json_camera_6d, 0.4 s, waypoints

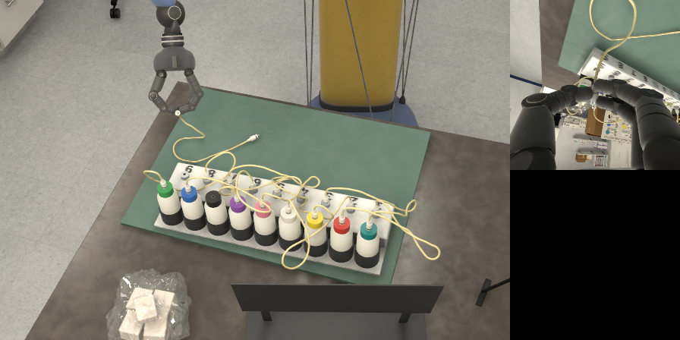R -209 -155 1917, 6 99 16, 99 -7 11, 2, tips 0 -14 160, 15 7 160, -15 13 161. Base. Camera 1548, -8 -64 -77
{"arm": {"position": [-0.209, -0.155, 1.917], "rotation": [-0.120, -0.155, 0.981, 0.991, -0.075, 0.110], "gripper": 0.002, "thumb": [0.000, -0.014, 0.160], "index": [0.015, 0.007, 0.160], "middle": [-0.015, 0.013, 0.161]}, "base": [0.000, 0.000, 0.000]}

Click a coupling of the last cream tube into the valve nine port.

{"arm": {"position": [-0.206, -0.141, 1.909], "rotation": [0.349, -0.053, 0.935, 0.935, -0.043, -0.352], "gripper": 0.000, "thumb": [0.000, 0.002, 0.150], "index": [0.015, -0.004, 0.153], "middle": [-0.015, -0.001, 0.153]}, "base": [0.000, 0.000, 0.000]}
